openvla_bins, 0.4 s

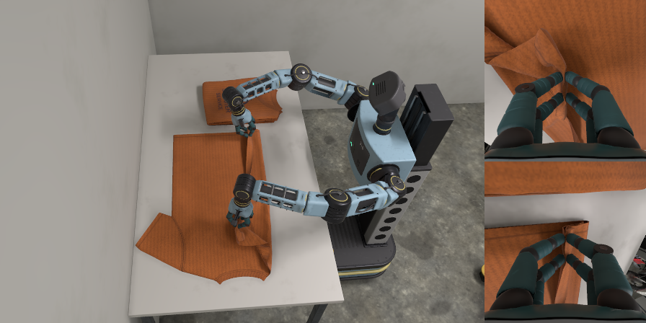R 24 -132 1924, 28 56 78, 96 -24 -18, 0, tips 19 -7 131, 19 9 132, -19 8 132, -19 -7 132. L -13 218 1625, -10 61 79, -94 -32 13, 0, tips 20 6 131, 19 -10 131, -19 -8 131, -19 7 132. Base. Camera 1492, 3 -61 -79

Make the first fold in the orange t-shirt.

126 133 135 128 132 125 0 128 128 128 128 128 128 128 128 128 128 128 128 121 141 144 127 137 140 0 128 128 128 128 128 128 128 128 128 128 128 128 128 128 128
